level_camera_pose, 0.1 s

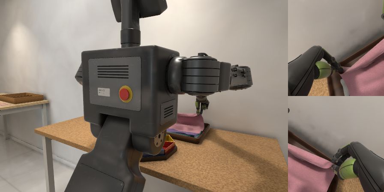R 360 275 1097, -1 99 12, 47 -10 88, 0, tips 15 44 122, 24 57 125, 3 56 124, -10 43 56, -22 42 51. L 199 283 1192, 14 99 7, -54 13 -83, 0, tips 10 -53 122, 24 -45 124, 6 -66 123, -10 -43 56, -22 -42 51. Base. Camera 386, 0 14 99, 100 -1 0
R590569524499599512547490588000t500500500i500500500m500500500r500500500l500500500 L550571548514599507446513417000t500500500i500500500m500500500r500500500l500500500 B500500500

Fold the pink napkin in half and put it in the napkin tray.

R590570525499599512547490587000t504528485i496484493m502486492 L550572549514599507446514417000t510469482i493514492m499512496l501501500
